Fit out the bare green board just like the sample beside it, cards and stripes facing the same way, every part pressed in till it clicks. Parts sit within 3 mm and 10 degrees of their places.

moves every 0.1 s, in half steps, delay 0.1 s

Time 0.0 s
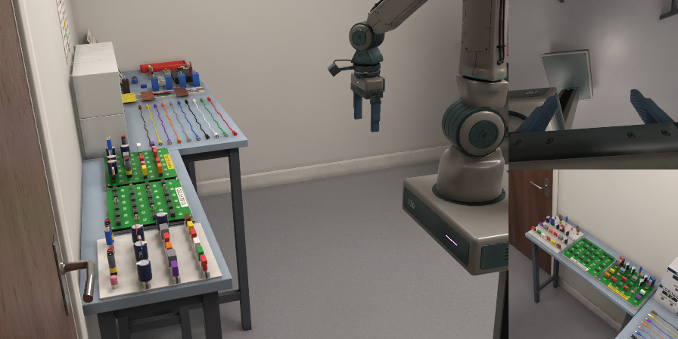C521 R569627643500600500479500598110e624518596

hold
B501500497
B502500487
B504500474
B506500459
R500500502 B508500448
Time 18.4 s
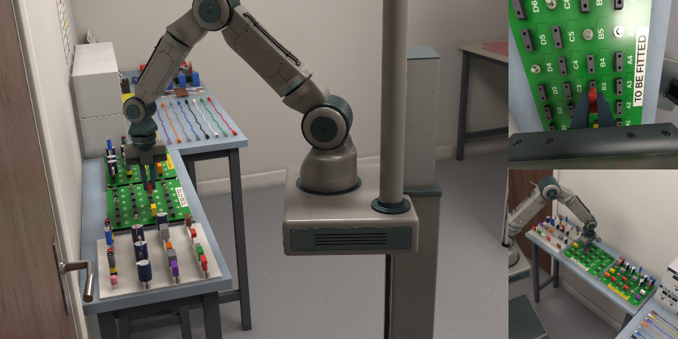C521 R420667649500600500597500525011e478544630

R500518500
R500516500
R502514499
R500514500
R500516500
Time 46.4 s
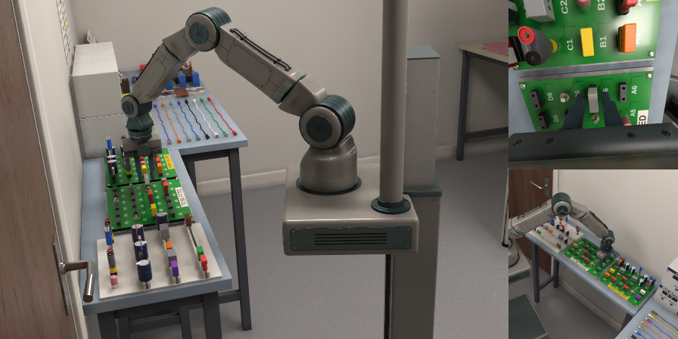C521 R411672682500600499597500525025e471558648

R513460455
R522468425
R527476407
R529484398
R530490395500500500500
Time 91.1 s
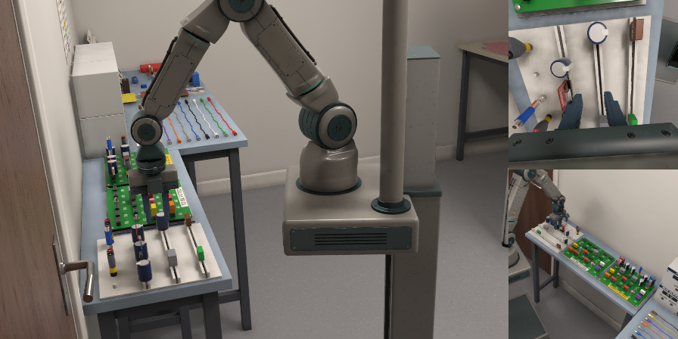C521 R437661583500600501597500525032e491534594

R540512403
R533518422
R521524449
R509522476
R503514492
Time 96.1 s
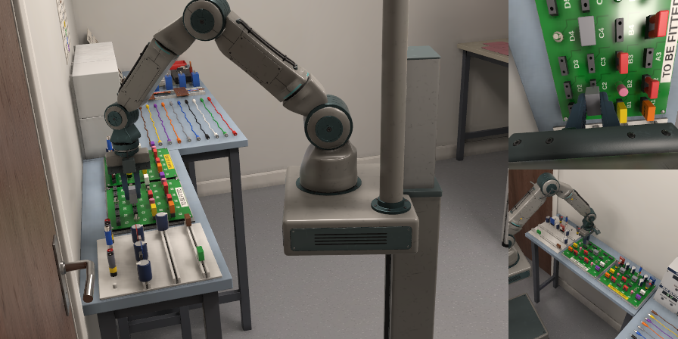C521 R411667634500600500597500524019e472547618

R500516500
R500514500
R500514500
R500516500
R500518500
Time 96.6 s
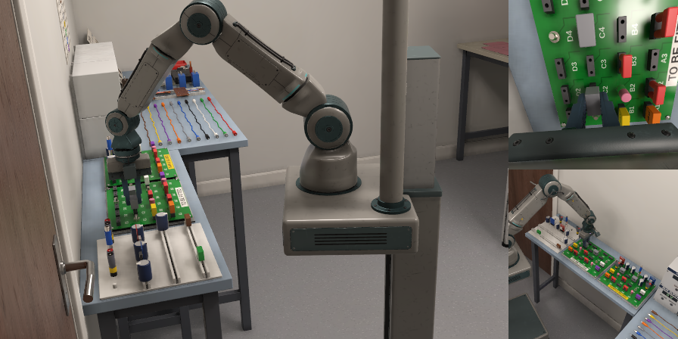C521 R411671634500600500597500524019e470549619

R500516500
R500516500
R500518500
R500516500
R500506500
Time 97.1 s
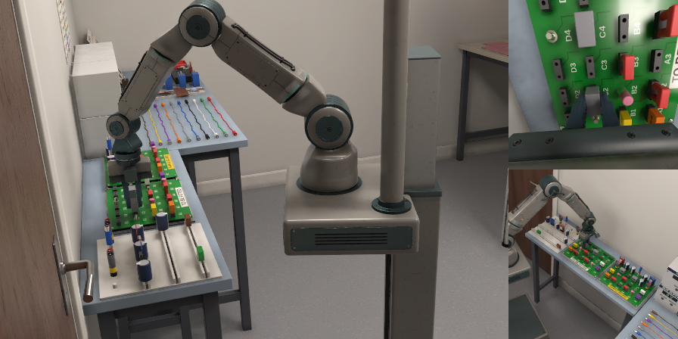C521 R411673634500600499597500524019e469550619

R500498500
R500496500
hold
hold
R500496500500500500510
R500496500500500500508
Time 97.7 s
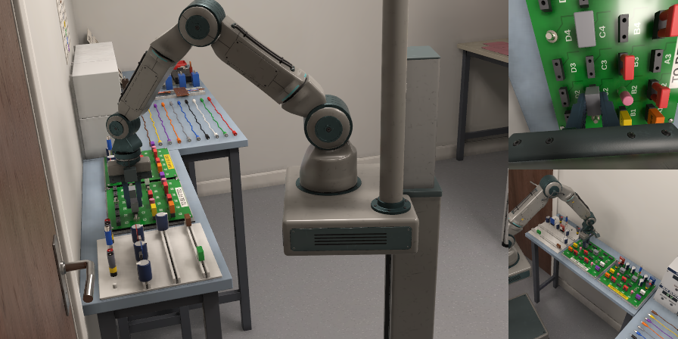C521 R411673634500600499597500524019e470550619

R500496500
hold
R500490500
R500472500
R498450490
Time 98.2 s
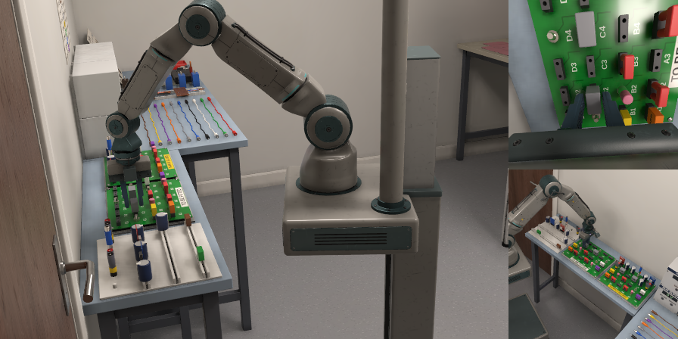C521 R411672634500600499597500524027e470550619

R493434475
R488436448
R482450425
R476470406502498499500
R473488400
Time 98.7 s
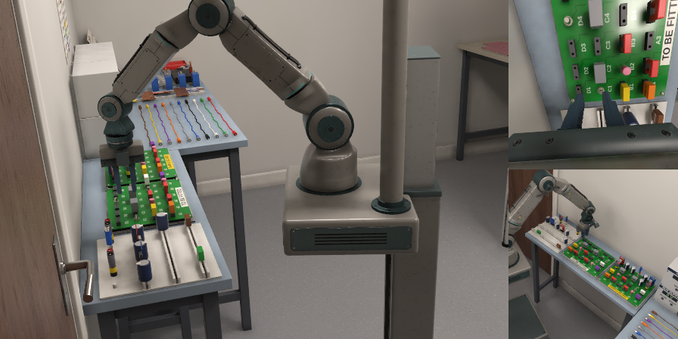C521 R409658625500600499597500524027e476543613

R474502402
R477512408
R481520427
R489528455
R493526479
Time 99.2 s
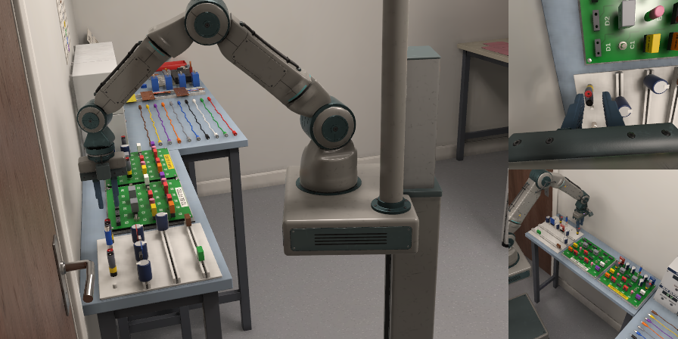C521 R403658601500600501597499525027e473547601

R498516495498500501500
hold
hold
hold
R500500500
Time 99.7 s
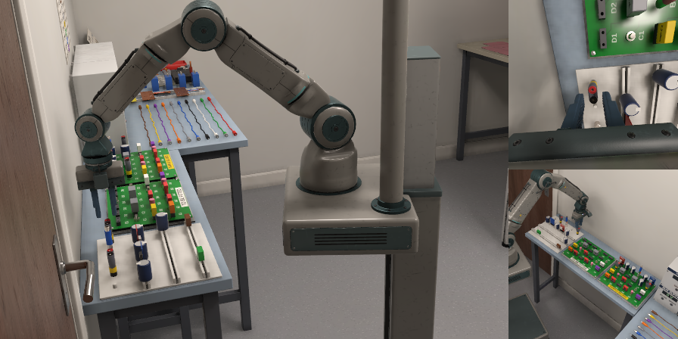C521 R402662598500600500597500525027e472549600

hold
R500506500500498500500
R499518498
R499532498500498500500
R499538498
R500536500
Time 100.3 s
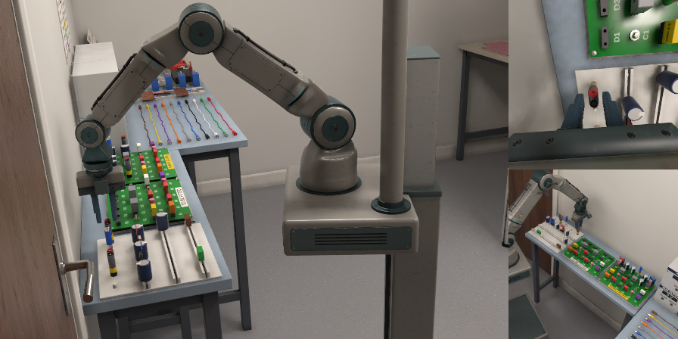C521 R402666598500600500596500526027e470551600

R500528500
R500516500
hold
hold
hold
R500500500500500500473
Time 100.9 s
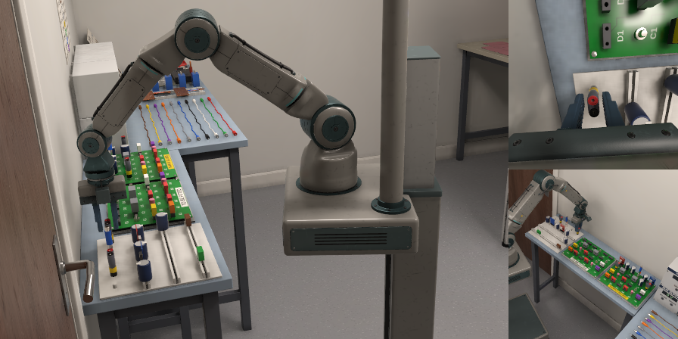C521 R402671598500600500596500526027e467554599

hold
hold
hold
R500490500
R501470502e513484510
R500450520
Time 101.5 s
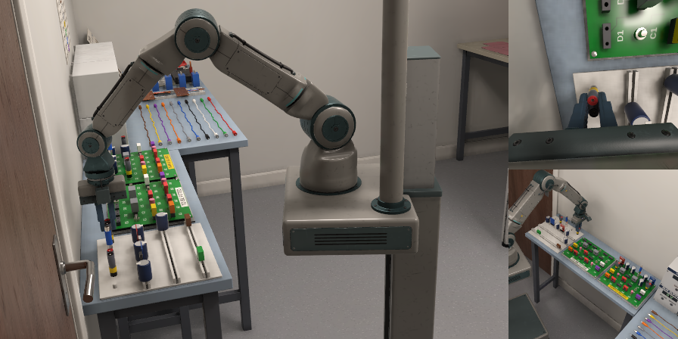C521 R402671598500600500596500526014e468554599

R499438548
R499442577
R500454598
R498468610
R498480615
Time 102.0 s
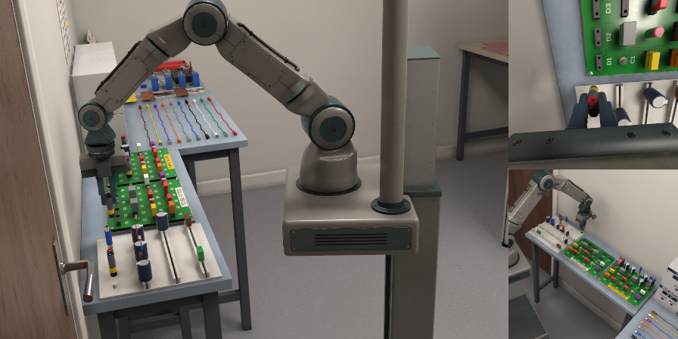C521 R402657612500600500596500527014e473547608

R498488615500502500500
R498494615
R498498615502502499500
R499502616
R499504616
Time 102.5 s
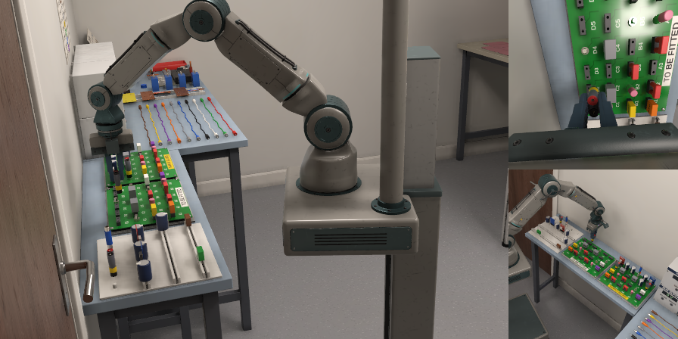C521 R401654642500600500597500525014e472548622

R499504616
R499508612501502502500
R498512606
R499518588
R498524560
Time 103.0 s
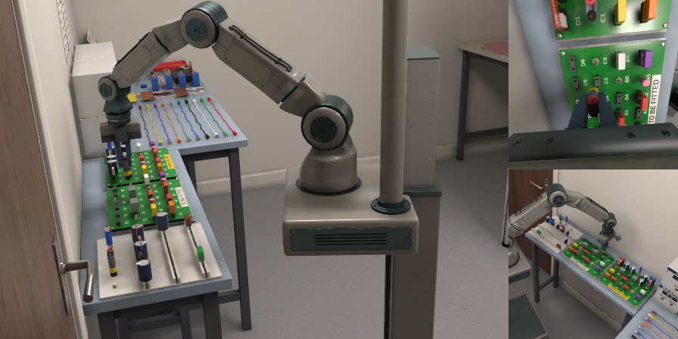C521 R400656671500600500597500524014e469555636

R498524529
hold
R500504500
hold
hold
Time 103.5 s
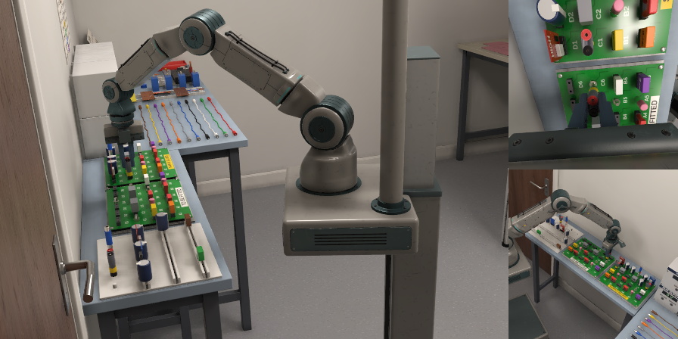C521 R400660679500600500597500524014e467559641

R500510500
R499516498
R499520498
R499516498
R500514500
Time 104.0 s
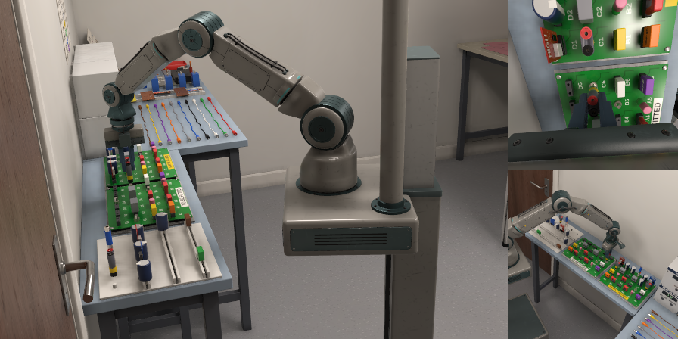C521 R400664679500600500597500524014e467560641

R500512500
R500514500499500498500
R500518500
R500522500
R500526500
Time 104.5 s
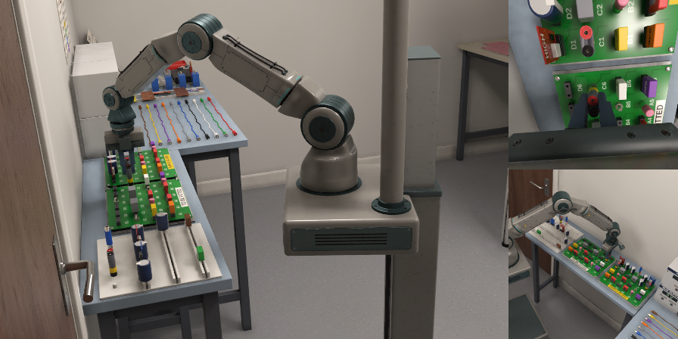C521 R400666679500600500597500524014e465562642

hold
hold
R502506499
R502498499
R502496499
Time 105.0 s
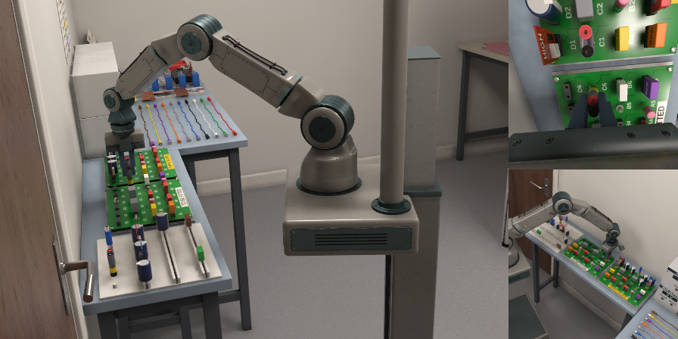C521 R400667679500600500597500524014e465563642

hold
hold
R500496500500500500513
hold
hold
hold
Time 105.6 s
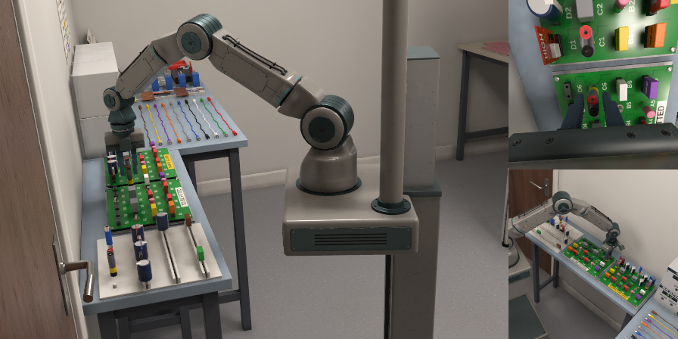C521 R400666679500600500597500524027e466562642

R500490500
R502466499
R502448486
R505444463
R506452434
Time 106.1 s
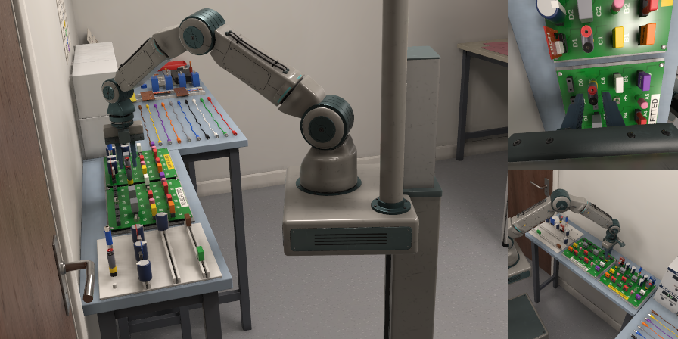C521 R400659677500600500597500524027e467559641

R507462407
R511474390
R511484386
R511490386
R511496386
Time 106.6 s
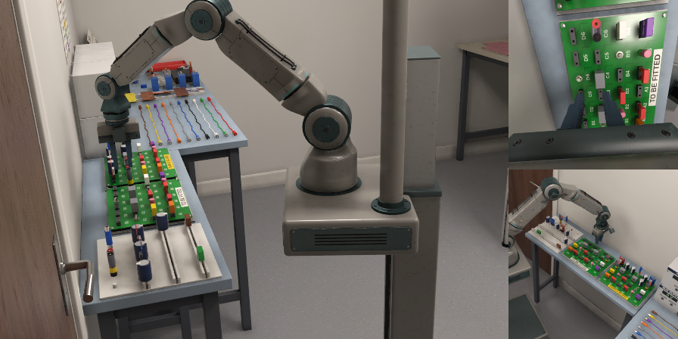C521 R402651652500600500597500524027e473548627

R513498385
R511500386
R511500386
R511500386
R511500386498498501500
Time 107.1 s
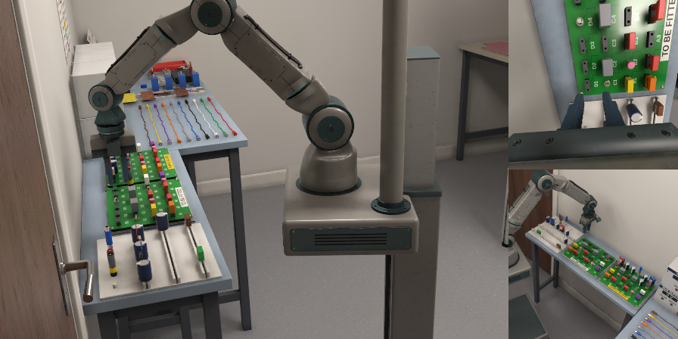C521 R406651622500600501597500524027e477543613

R511500386e510492458
R513500385e509496457
R510500384e508500453
R512502383
R511502386
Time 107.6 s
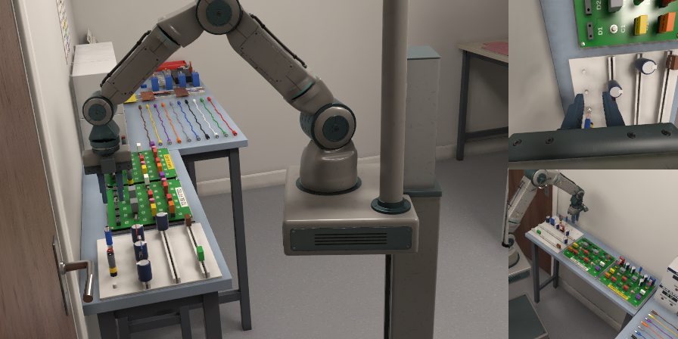C521 R409651592500600500597500525027e480541600

R511506386
R511512386
R510518395
R509524411
R506534438
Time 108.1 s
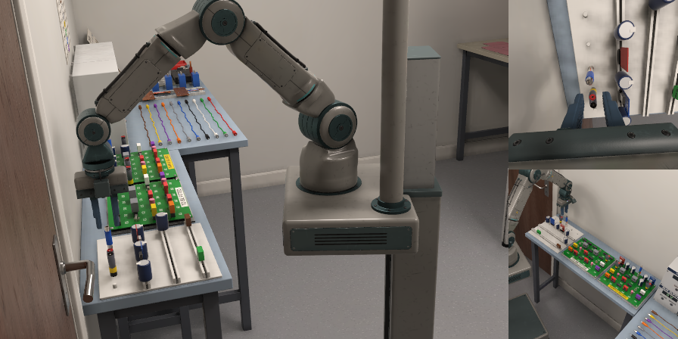C521 R412654564500600500597500525027e481544586

R502544471
R501538493
R501520502
hold
R500500500
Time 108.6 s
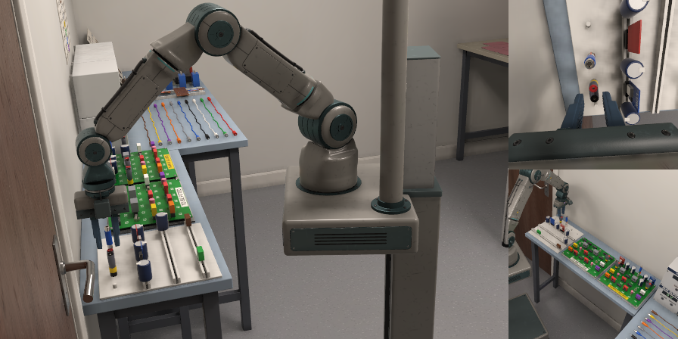C521 R412662558500600500597500525027e478549581

hold
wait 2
R501512502500498500500
R502526504500496500500
R501536502
R500538500
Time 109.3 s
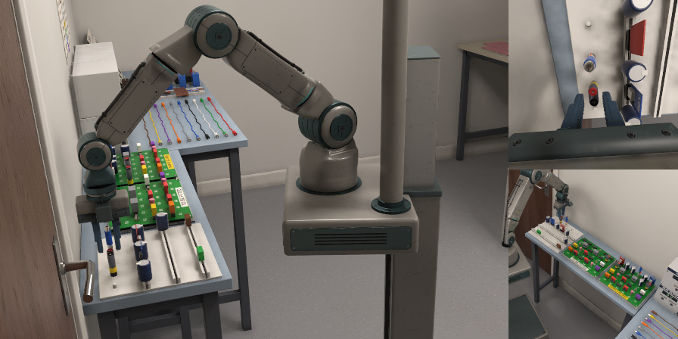C521 R412665558500600500596500527027e477550581

R500532500
R502522499
R500508500
R500502500
hold
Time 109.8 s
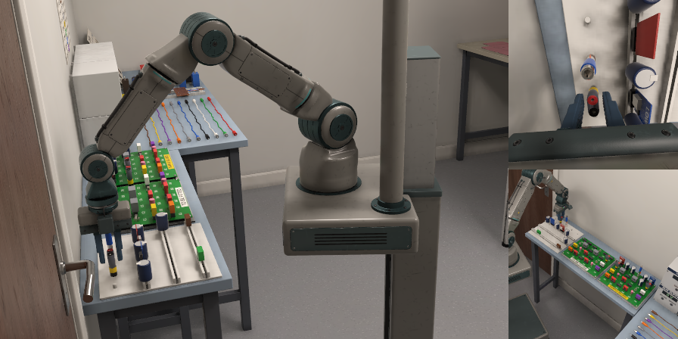C521 R412671558500600500596500527027e474553580

hold
R500500500500498500473
hold
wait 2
R500488500
R500470500
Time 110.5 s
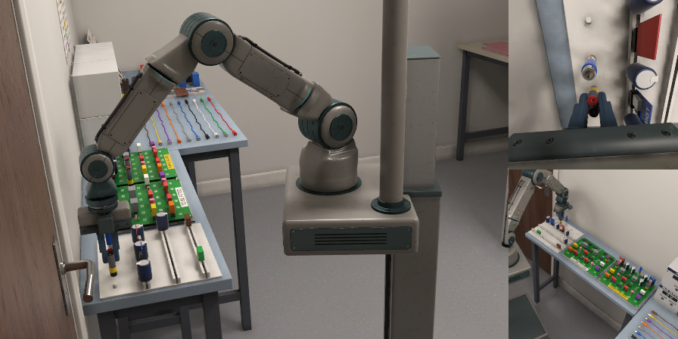C521 R412671558500600500596500528014e474554580

R500442500
R500414500
R502400505
R502404514
R502420539499502498500
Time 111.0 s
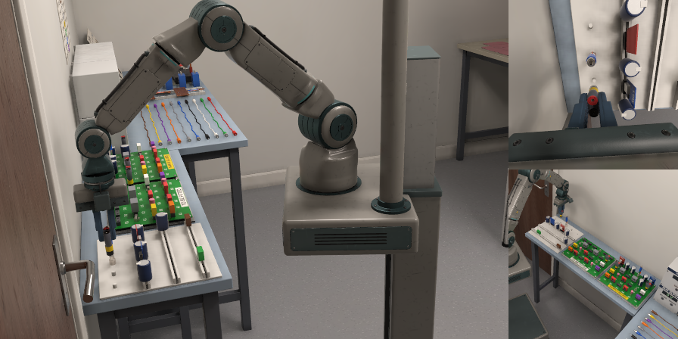C521 R412655558499600500596501528014e481546583

R500436570
R503454597
R503468610
R504482612502502499500
R502490613
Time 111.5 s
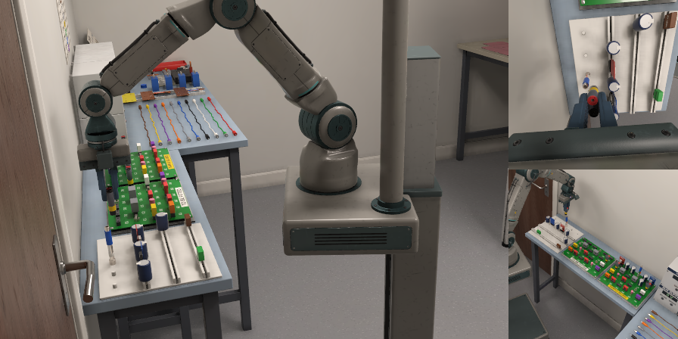C521 R413640577500600499596500527014e487537593

R503502615502502499500
R503512615500502500500
R503526610500502500500
R503540606
R502558593
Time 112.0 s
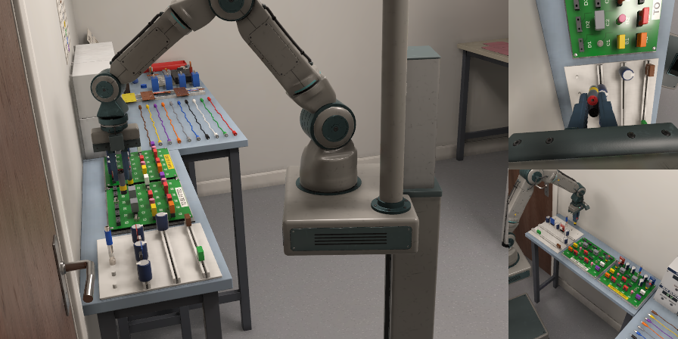C521 R413641606500600500597500525014e487535605

R503574575
R500574550
R501564526
R501542508
R501520502
